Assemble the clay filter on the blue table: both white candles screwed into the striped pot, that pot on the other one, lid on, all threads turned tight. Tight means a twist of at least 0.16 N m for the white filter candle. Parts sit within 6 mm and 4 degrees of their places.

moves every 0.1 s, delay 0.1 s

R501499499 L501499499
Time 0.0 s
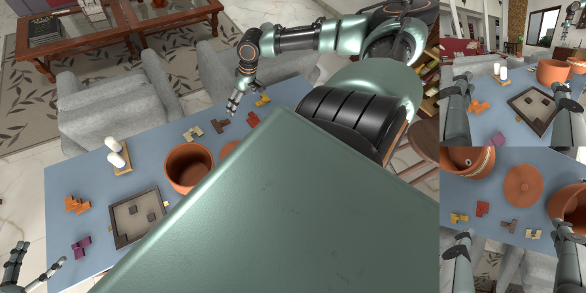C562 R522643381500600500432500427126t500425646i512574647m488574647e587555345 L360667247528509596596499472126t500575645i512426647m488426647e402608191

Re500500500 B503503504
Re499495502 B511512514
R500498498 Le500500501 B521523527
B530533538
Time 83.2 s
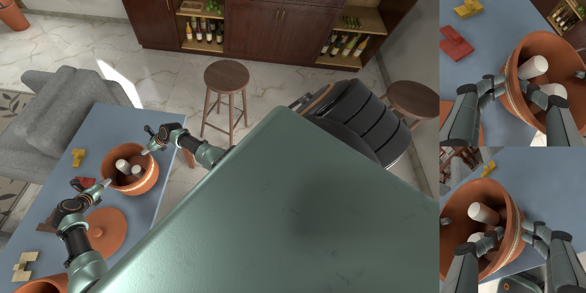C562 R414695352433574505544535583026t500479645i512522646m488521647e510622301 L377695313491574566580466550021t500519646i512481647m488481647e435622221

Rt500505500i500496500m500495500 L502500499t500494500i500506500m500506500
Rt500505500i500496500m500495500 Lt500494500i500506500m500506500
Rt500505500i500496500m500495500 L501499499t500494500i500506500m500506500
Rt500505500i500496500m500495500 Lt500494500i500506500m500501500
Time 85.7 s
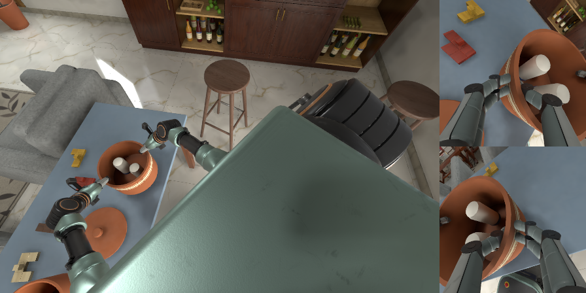C562 R414688351434575505545534583003t500489644i512509646m488509645e512623298 L378688312490575566580467551003t500509645i512490646m488489646e439623219

R498449504 L497448503
R494450507 L494450506
R492449508 L491449508
R492450508 L491450508
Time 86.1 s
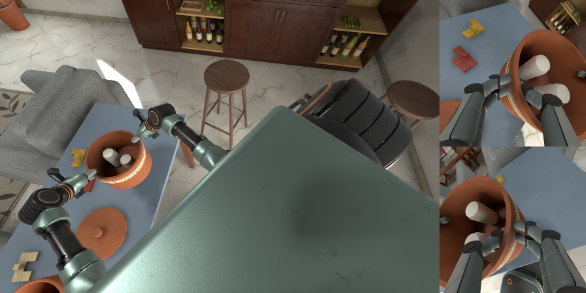C562 R412668354434575505545533583003t500489644i512509646m488509645e511623297 L376668315490575566579467551003t500509645i512490646m488489646e440624220

R492450508 L492450508
R494454507 L494454506
R497464504 L496464504
R499475502 L498474502
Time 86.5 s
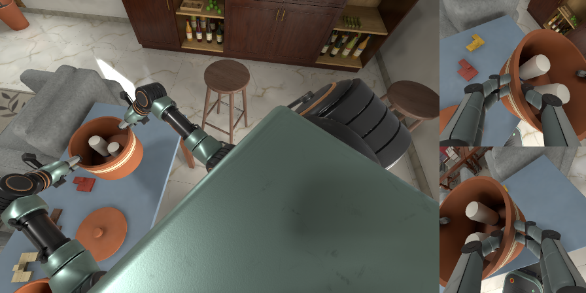C562 R408650357434575505545534583003t500489644i512509646m488509645e507620300 L372650318490575566580467551003t500509645i512490646m488489646e436621224

R501486500 L500486499
Ri500476487m500475486
hold
hold
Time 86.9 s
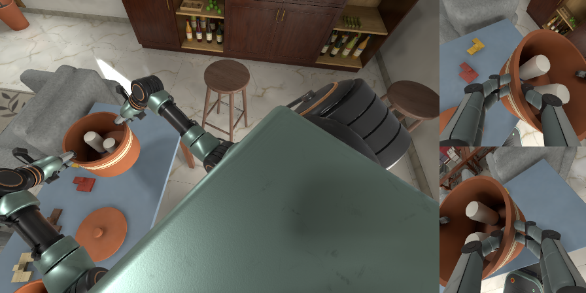C562 R408646358434575505545534583003t500489644i512509646m488509645e505619302 L371646319490575566580467551003t500509645i512490646m488489646e434620226

hold
B500500505
B500499514
L502495497 B499498525
B499498534
